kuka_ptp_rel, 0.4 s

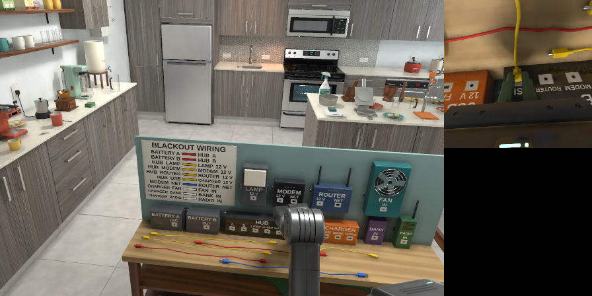R joints 23 39 73 -5 37 8, 641 -335 54, 46 -25 -85, 48 88 0, 12. Torso joints 313. Base. Camera -347 409 983, 85 -35 -40, -37 -93 2

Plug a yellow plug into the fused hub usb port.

PTP_REL {A1 0.17, A2 1.70, A3 -2.80, A4 0.43, A5 1.10, A6 -0.42}
GRIP(0.1)
SET_base({forward -0.3, left 0.2, turn_left 0.01})
